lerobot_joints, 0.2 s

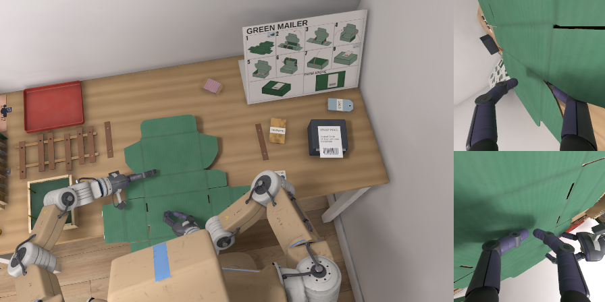R joints 64 -1 -129 100 -3 -73 69, 336 39 23, 65 36 -66, 5 86 51, 6, tips 0 -9 143, 0 14 146. L joints 42 28 -55 61 -42 18 0, 483 97 53, 28 -84 -46, 27 53 -81, 41, tips 0 30 146, 0 -28 146. Torso joints 556. Base. Camera 9 -77 1438, 34 -7 -94, -18 -98 0
{"right_j1.pos": 64.2, "right_j2.pos": -0.7, "right_j3.pos": -128.6, "right_j4.pos": 100.1, "right_j5.pos": -3.1, "right_j6.pos": -72.5, "right_j7.pos": 68.7, "right_grip.pos": 5, "right_thumb_x.pos": 0.0, "right_thumb_y.pos": -8.9, "right_thumb_z.pos": 143.0, "right_index_x.pos": 0.0, "right_index_y.pos": 14.1, "right_index_z.pos": 146.5, "left_j1.pos": 41.5, "left_j2.pos": 28.3, "left_j3.pos": -54.9, "left_j4.pos": 61.3, "left_j5.pos": -42.5, "left_j6.pos": 17.9, "left_j7.pos": 0.4, "left_grip.pos": 32, "left_thumb_x.pos": 0.0, "left_thumb_y.pos": 29.6, "left_thumb_z.pos": 146.2, "left_index_x.pos": 0.0, "left_index_y.pos": -27.7, "left_index_z.pos": 146.1, "t1.pos": 555.6, "forward.pos": 0.0, "left.pos": 0.0, "turn_left.pos": 0.0}

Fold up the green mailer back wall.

{"right_j1.pos": 64.0, "right_j2.pos": -1.2, "right_j3.pos": -129.7, "right_j4.pos": 98.7, "right_j5.pos": -2.5, "right_j6.pos": -71.1, "right_j7.pos": 68.8, "right_grip.pos": 14, "right_thumb_x.pos": 0.0, "right_thumb_y.pos": -20.9, "right_thumb_z.pos": 148.0, "right_index_x.pos": 0.0, "right_index_y.pos": 13.7, "right_index_z.pos": 146.2, "left_j1.pos": 44.2, "left_j2.pos": 28.8, "left_j3.pos": -58.3, "left_j4.pos": 59.5, "left_j5.pos": -44.2, "left_j6.pos": 21.7, "left_j7.pos": -4.9, "left_grip.pos": 31, "left_thumb_x.pos": 0.0, "left_thumb_y.pos": 28.3, "left_thumb_z.pos": 146.0, "left_index_x.pos": 0.0, "left_index_y.pos": -28.4, "left_index_z.pos": 146.0, "t1.pos": 555.2, "forward.pos": 0.0, "left.pos": 0.0, "turn_left.pos": 0.0}
